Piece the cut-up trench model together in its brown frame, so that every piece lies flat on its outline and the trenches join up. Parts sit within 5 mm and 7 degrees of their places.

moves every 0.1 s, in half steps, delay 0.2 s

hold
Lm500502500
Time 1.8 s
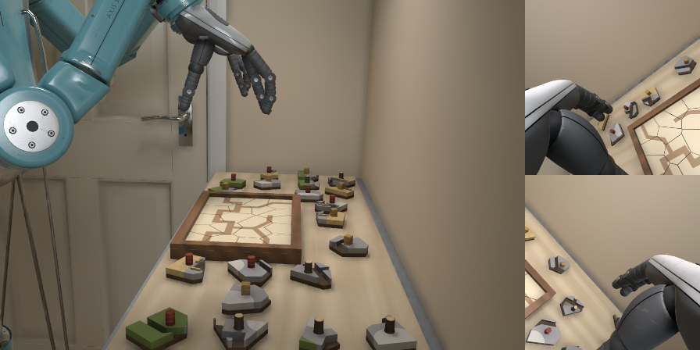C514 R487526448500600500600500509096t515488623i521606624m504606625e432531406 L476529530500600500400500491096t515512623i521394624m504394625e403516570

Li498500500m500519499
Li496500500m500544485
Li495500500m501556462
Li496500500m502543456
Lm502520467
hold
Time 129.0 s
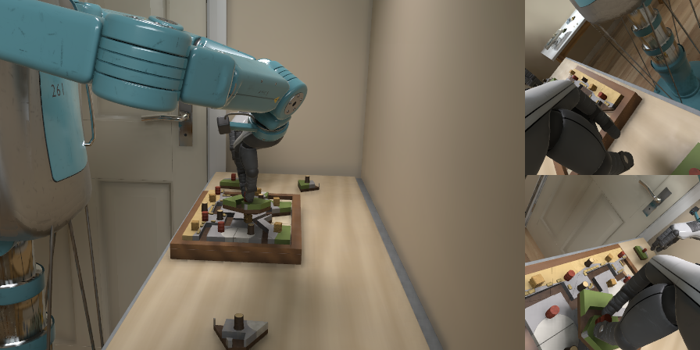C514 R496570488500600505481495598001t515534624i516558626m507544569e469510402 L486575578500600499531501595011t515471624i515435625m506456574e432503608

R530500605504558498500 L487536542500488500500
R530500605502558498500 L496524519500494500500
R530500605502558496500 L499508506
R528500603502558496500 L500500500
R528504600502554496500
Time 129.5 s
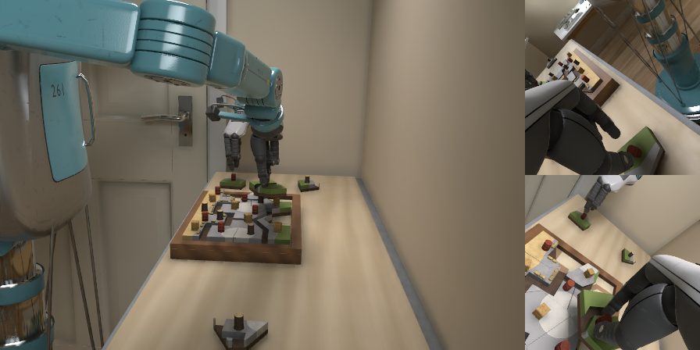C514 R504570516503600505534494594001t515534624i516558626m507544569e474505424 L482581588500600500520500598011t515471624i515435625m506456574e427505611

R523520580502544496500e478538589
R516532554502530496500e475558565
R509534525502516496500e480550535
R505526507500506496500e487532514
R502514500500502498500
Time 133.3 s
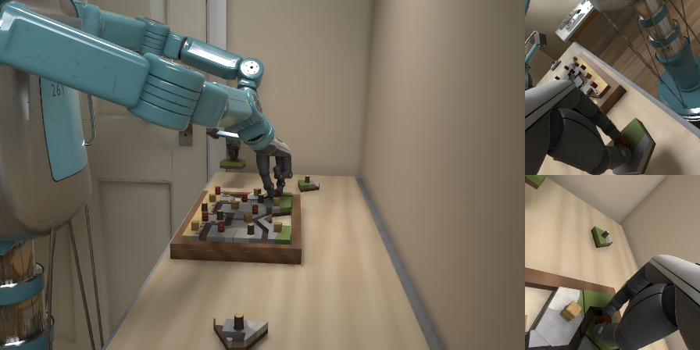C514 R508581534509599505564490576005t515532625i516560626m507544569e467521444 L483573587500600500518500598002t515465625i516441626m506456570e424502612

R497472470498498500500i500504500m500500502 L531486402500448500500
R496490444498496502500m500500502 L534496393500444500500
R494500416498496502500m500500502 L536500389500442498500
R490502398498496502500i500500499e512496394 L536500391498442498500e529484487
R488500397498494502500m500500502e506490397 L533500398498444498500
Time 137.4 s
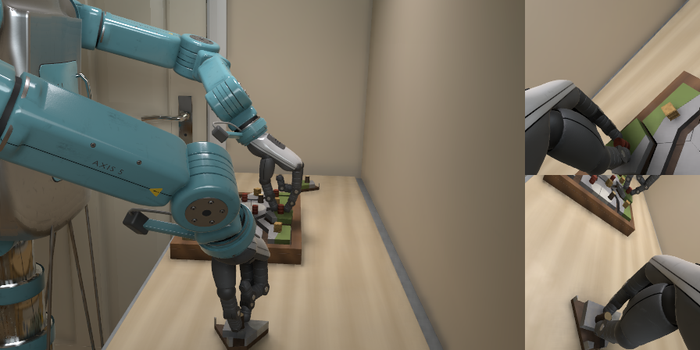C514 R495588405500600500545500590001t515536625i515561626m507544574e429508356 L510580497500600500401500511002t514465624i516441626m506457569e461514567

R500496500t500504499m500500497 L498502500
R500480500e498484496 L500508500
R500462500 L500514498
R500448500 L500514500
R498444500 L500510500
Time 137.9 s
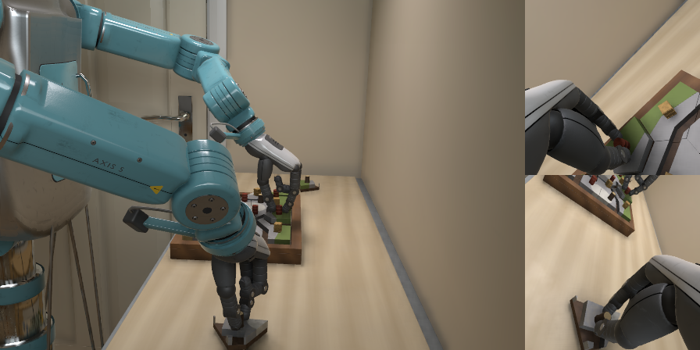C514 R495585405500600500544500590001t515537624i516560626m507544570e428506355 L509581497500600500401500511001t514465624i516441626m506457569e461515567

R500456500 L500506500
R500474500
R500490500
hold
hold
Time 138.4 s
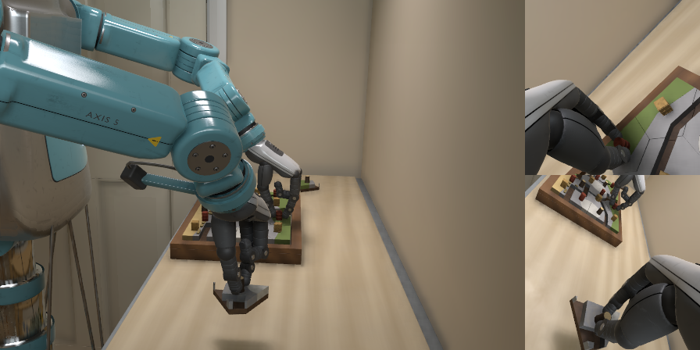C514 R495575405500600500545500590001t515537624i516560626m507544570e426503354 L509583496500600500401500511001t514465624i516441626m506457569e461516567

R499490508 Lt500499500i500501500
R499482522 L498502500t500501500i500501500
R498478551 Li500499500
R497478579 L500500502t500502500i500498500
R495486599 L500488502t500503500i500498500
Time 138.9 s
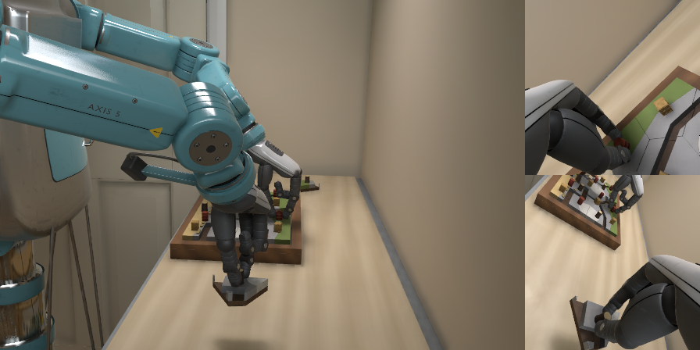C514 R494572408500600500545500589001t515537624i516560626m507544570e427502354 L509583496500600500401500511002t514465625i515440626m506457569e461516567

R494494609e551506526 L500474500t500503500i499497500
R495500611502498500500e560504533 L500460500t500505500i499496500m500500502e507472505
R495500611 L501454506500498500500t501504500
R493500612 L507468525500490500500m500500502
R493500614 L511488547500480500500m500500502
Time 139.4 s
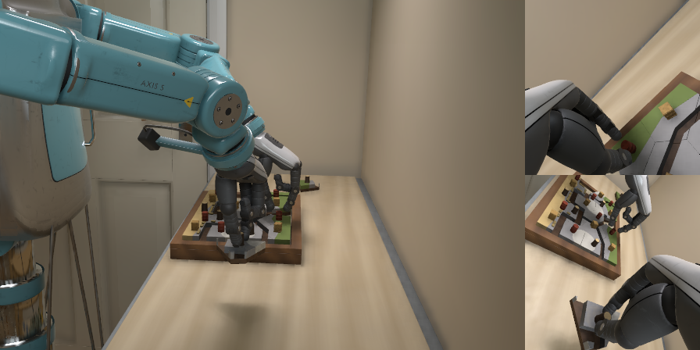C514 R493570435500600500544500590001t515537624i516560626m507544570e441504362 L509577497500600500401500511008t514470624i515436626m506457570e462512568

R493500614 L517500575500468502500m500500502
R493500612 L521500596500460502500m500500502e483496542
R493500612 L524500608500454500500e479490547
R495500611502498500500 L525500610500452500500m500500501
R495498611 L525500610500452500500
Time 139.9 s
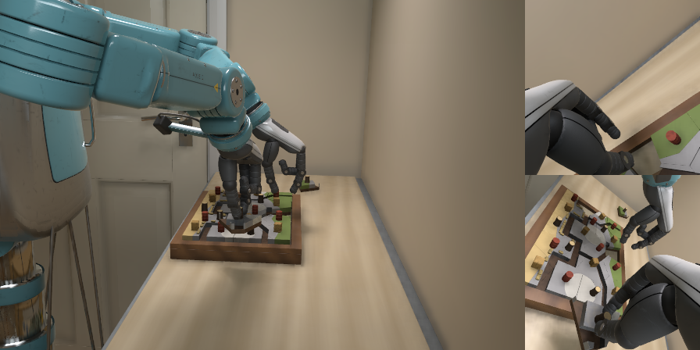C514 R492570465500600500544500590001t515537624i516560626m507544570e458508379 L513574515500600500401500485011t515472624i515435626m506457573e458510578

R495500611e545512592 L522500608500454500500
R493500612e539510596 L525500610502454500500
R493500612t501504499m500500499e531510599 L525500610502454500500
R495500611502500498500e524512602 L524500608500454500500
R495498611 L524500608500452500500
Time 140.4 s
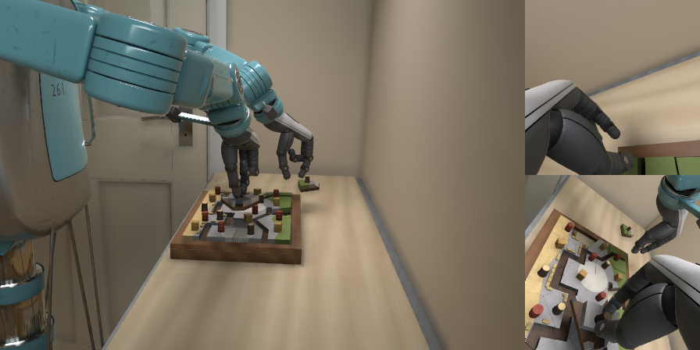C514 R490570495500600501543499590001t515537624i516560626m507544570e470512405 L520574544499600500417500444011t515472624i515435626m506457574e453510586

R493500612 L525500610502452500500
R495500611502498500500 L524502608502454500500e498496502
R494500609 L522510604502456500500e504498496
R494504603 L521520596500460500500
R495518583 L516532571500470498500
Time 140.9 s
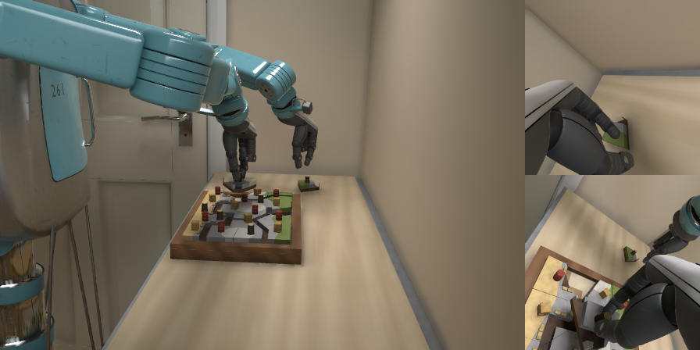C514 R489570525500600501542499591001t515537624i516560626m507544569e471514433 L526574573499600500448499414011t515472624i515435626m506457574e452510588

R499530559e475530561 L511536543502480498500
R499532530e480532533 L506524519
R501526508 L503510506502498500500
R500514500
hold
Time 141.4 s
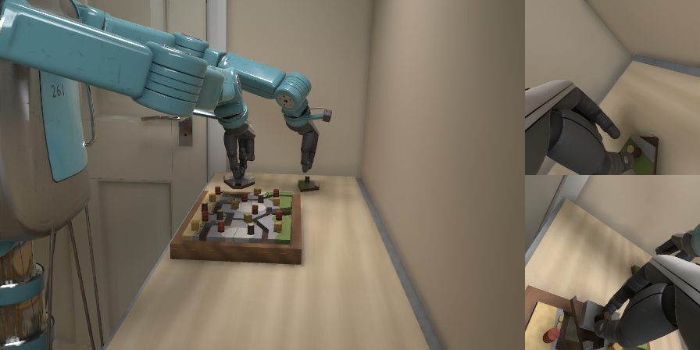C514 R488576542500600502542498591001t515537624i516560626m507544569e466520448 L530581587500600500467500406011t515472624i515435626m506457574e453513584

hold
R502500498500498498500 L500504498
R502502498 L498512498t500497500i501505500
R500506498500498498500 L498524500t500495500i501507500
R500510500500496498500 L500532500t500495500i501507500
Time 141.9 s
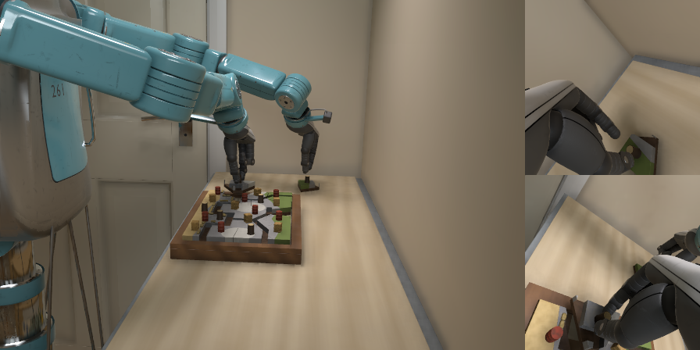C514 R488577542501600502541498591001t515537624i516560626m507544569e466520447 L530582587500600500467500406011t515472624i515435626m506457574e453514584

R500512500500498498500 L500528500t500495500i501507500
R500510498 L500516500t500495500i501507500
R499506494 L500506500t500499500
R499504490 Lt500497499i500505498m500500499
Lm500500498
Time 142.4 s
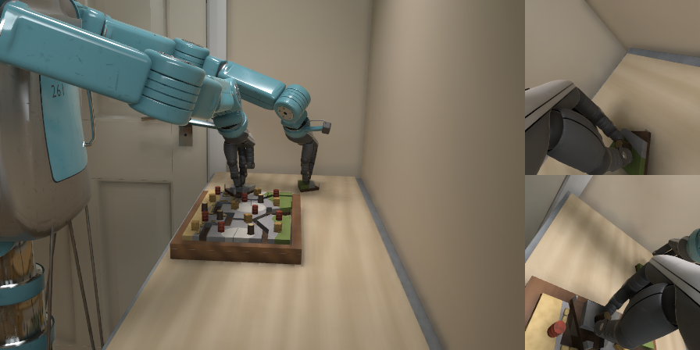C514 R488580541503600502540497592001t515537624i516560626m507544569e466521447 L529587587500600500467500406002t515466625i516443627m506457574e454517582

R500502498 L500502498m500500497
R500504498 L500490498m500500497
R500510498 L500472500
R500514500 L500450500
R500514502 L500438500
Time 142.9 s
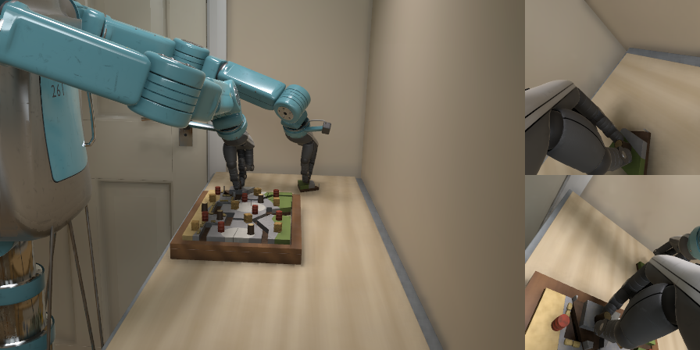C514 R488581540503600502540497592001t515537624i516560626m507544569e466522446 L529586587500600500467500406002t515467625i516443626m506457571e454515583

R500508500 L500450500e499470512
L500468502
L500486500
hold
hold
